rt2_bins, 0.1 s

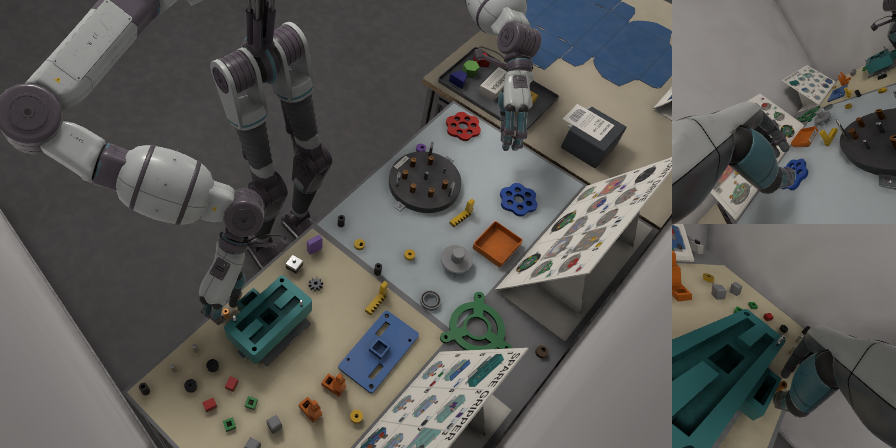R 503 -533 883, 1 -3 -100, 27 -96 4, 13, tips 21 34 153, 23 81 155, 8 54 93. L 610 268 969, 35 -32 -88, -66 58 -48, 30, tips 21 -33 153, 30 -83 155, 6 -83 155. Base. Camera 1152 -819 2249, -41 38 -83, 65 76 3

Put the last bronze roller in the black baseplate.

0 128 128 127 128 128 128 227 128 128 128 128 128 128 128 128 128 128 128 128 128 128 128 191 128 128 128 128 128 128 128 128 128 128 128 128
